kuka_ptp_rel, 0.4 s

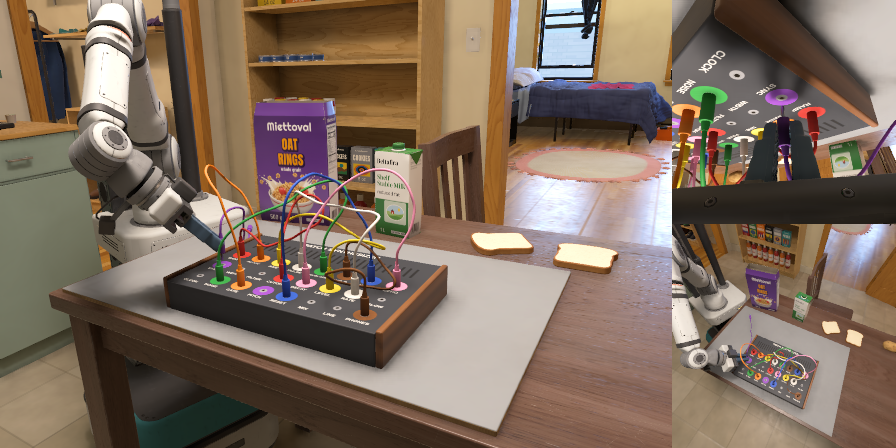R joints 28 33 96 46 67 -125, 603 -124 103, 21 64 -74, -95 32 0, 10. Torso joints 341. Base. Camera 1381 -498 392, -74 61 -30, 64 77 -3

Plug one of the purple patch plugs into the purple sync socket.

PTP_REL {A1 0.08, A2 0.71, A3 0.37, A4 0.29, A5 -0.72, A6 -0.89}
GRIP(0.4)
